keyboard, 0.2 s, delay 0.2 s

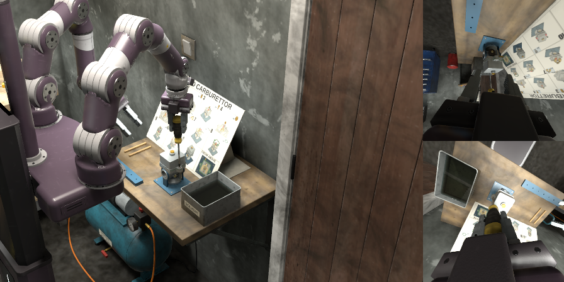R -107 999 1593, 0 100 0, -97 0 25, 30. L -274 1065 1695, 67 69 -28, 57 -23 79, 50. Base. Camera 1255, 0 55 83, 100 0 0

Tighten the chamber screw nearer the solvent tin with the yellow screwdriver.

R> r9 q2 x30
